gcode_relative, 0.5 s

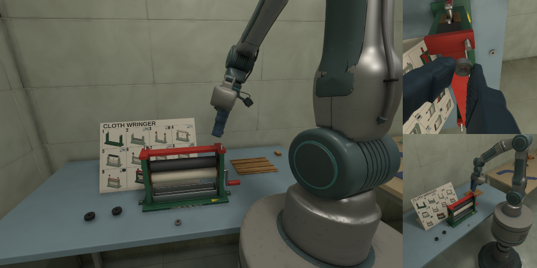R 321 221 272, -15 29 -95, -97 16 20, 19. Base. Camera -294 220 481, 94 8 -33, 8 -100 -2

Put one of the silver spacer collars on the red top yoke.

G91 G1 X-4.6 Y2.9 Z-11.9 A0.0 B0.2 C0.5 S15.5
